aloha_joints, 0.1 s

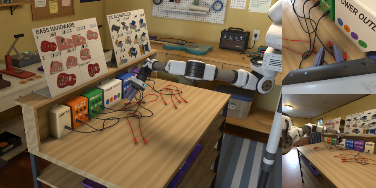R joints -44 103 107 79 112 81 -101, 901 190 921, 29 54 -79, 89 -47 1, 30. Torso joints 621. Base. Camera 113 1501 1600, 44 -81 -39, -87 -49 3
[-0.772, 1.795, 1.860, 1.379, 1.958, 1.416, -1.766, 0.27, 0.621, 0.000, 0.000, 0.000]

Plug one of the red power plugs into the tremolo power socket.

[-0.765, 1.791, 1.862, 1.360, 1.957, 1.416, -1.760, 0.27, 0.621, 0.000, 0.000, 0.000]
